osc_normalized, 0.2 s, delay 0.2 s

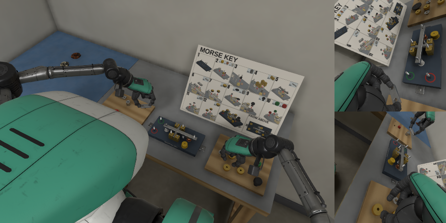R 431 -240 77, 0 0 -100, 23 97 0, 10, tips 16 29 124, 15 65 125, 6 43 74, -10 40 66, -21 39 59. L 512 155 104, 1 -1 -100, -62 79 -1, 19, tips 16 -23 124, 16 -70 125, 6 -45 63, -10 -42 56, -22 -42 51. Base. Camera -45 -220 849, 58 28 -77, 44 -90 1

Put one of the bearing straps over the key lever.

[0.000, 0.000, 0.000, 0.000, 0.000, 0.000, 0.78, 0.000, 0.000, 0.000, 0.000, 0.000, 0.000, 0.000, 0.000, 0.000, 0.000, 0.000, 0.000, 0.000, 0.000, 0.000, 0.007, -0.165, 0.011, -0.011, -0.002, -0.196, 0.91, 0.000, 0.000, 0.000, 0.000, 0.000, 0.000, 0.000, 0.000, 0.000, 0.000, 0.000, 0.000, 0.000, 0.000, 0.000, 0.000, 0.000, 0.000]
